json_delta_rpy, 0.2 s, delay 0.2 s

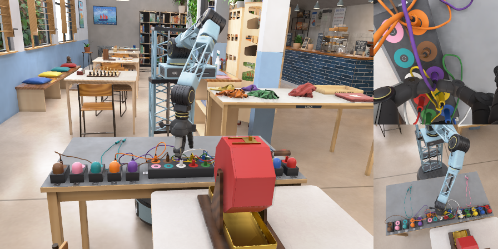R 811 -193 75, 0 -1 -100, -88 48 0, 4, tips 0 -16 156, 30 114 166, 0 11 158, -30 113 167. Base. Camera 1984 -549 614, -91 29 -31, 30 95 4

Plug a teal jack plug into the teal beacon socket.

{"arm": {"position": {"x": 1.5, "y": -0.4, "z": 6.8}, "grip": 0.20, "thumb": {"thumb_x": 0.0, "thumb_y": 1.3, "thumb_z": -1.6}, "middle": {"middle_x": 0.0, "middle_y": -1.5, "middle_z": 0.0}, "ring": {"ring_x": 0.0, "ring_y": 1.0, "ring_z": 0.0}}}
